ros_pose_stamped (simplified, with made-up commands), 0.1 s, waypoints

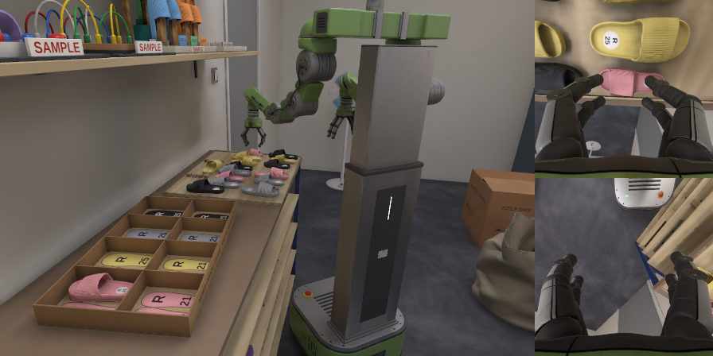R 354 -156 163, 0 0 -100, 0 100 0, 126, tips 18 -74 147, 18 74 147, -18 74 147, -18 -74 147. L 628 223 82, 0 0 -100, 56 83 0, 57, tips 18 36 146, 18 -36 146, -18 -36 146, -18 36 146. Base. Camera -1051 896 575, 85 -38 -36, -41 -91 1
right_pose: {position: {x: 0.3542, y: -0.1558, z: 0.1635}, orientation: {x: 0.000, y: -1.000, z: 0.000, w: 0.000}}
right_gripper: {position: 0.1261}
right_thumb: {thumb_x: 0.0184, thumb_y: -0.0738, thumb_z: 0.1467}
right_index: {index_x: 0.0184, index_y: 0.0737, index_z: 0.1467}
right_middle: {middle_x: -0.0184, middle_y: 0.0737, middle_z: 0.1467}
right_ring: {ring_x: -0.0184, ring_y: -0.0736, ring_z: 0.1467}
left_pose: {position: {x: 0.6282, y: 0.2225, z: 0.0825}, orientation: {x: -0.293, y: -0.956, z: 0.000, w: 0.002}}
left_gripper: {position: 0.0567}
left_thumb: {thumb_x: 0.0185, thumb_y: 0.0362, thumb_z: 0.1459}
left_index: {index_x: 0.0184, index_y: -0.0365, index_z: 0.1465}
left_middle: {middle_x: -0.0184, middle_y: -0.0364, middle_z: 0.1460}
left_ring: {ring_x: -0.0184, ring_y: 0.0364, ring_z: 0.1461}
base: {forward: 0.0000, left: 0.0000, turn_left: 0.000}

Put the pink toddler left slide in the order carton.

right_pose: {position: {x: 0.3559, y: -0.1557, z: 0.1628}, orientation: {x: 0.000, y: -1.000, z: 0.000, w: 0.000}}
left_pose: {position: {x: 0.6325, y: 0.2159, z: 0.0752}, orientation: {x: -0.291, y: -0.957, z: 0.000, w: 0.002}}
left_gripper: {position: 0.0495}
left_thumb: {thumb_x: 0.0184, thumb_y: 0.0350, thumb_z: 0.1459}
left_index: {index_x: 0.0184, index_y: -0.0332, index_z: 0.1465}
left_middle: {middle_x: -0.0184, middle_y: -0.0342, middle_z: 0.1461}
left_ring: {ring_x: -0.0184, ring_y: 0.0342, ring_z: 0.1461}
